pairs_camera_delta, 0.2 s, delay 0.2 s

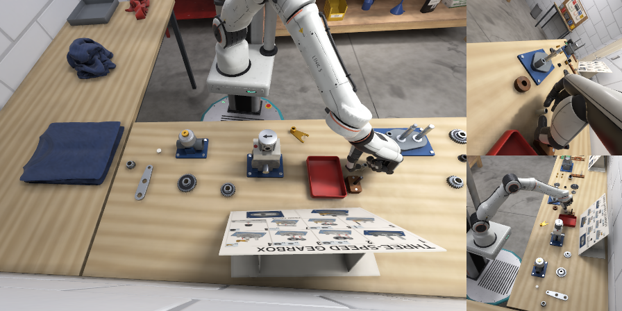R 450 46 736, 12 70 70, 98 -18 0, 12, tips 24 43 155, 25 91 156, 9 62 105, -14 57 94, -30 55 85. Camera 721, -8 -49 -87

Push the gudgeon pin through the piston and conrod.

position x=-1 y=-2 z=+1 grip=-10 thumb thumb_x=+0 thumb_y=+6 thumb_z=+0 index index_x=+1 index_y=-9 index_z=+0 middle middle_x=+0 middle_y=+0 middle_z=+0 ring ring_x=+0 ring_y=+0 ring_z=+0 little little_x=+0 little_y=+0 little_z=+0
